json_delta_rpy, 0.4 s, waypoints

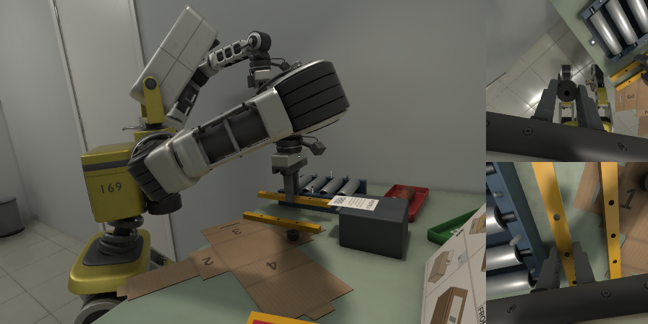R 360 -118 52, 0 0 -100, -77 -63 0, 18. L 381 111 270, 0 0 -100, -24 -97 0, 26. Base. Camera 80 -738 301, 24 95 -21, 96 -26 -9

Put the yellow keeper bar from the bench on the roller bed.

{"right": {"position": {"x": 43.8, "y": 25.2, "z": 54.8}, "rotation": {"roll": -0.1, "pitch": 0.1, "yaw": 0.0}, "grip": 0.11}, "left": {"position": {"x": -0.2, "y": 0.1, "z": 0.2}, "grip": 0.20}}
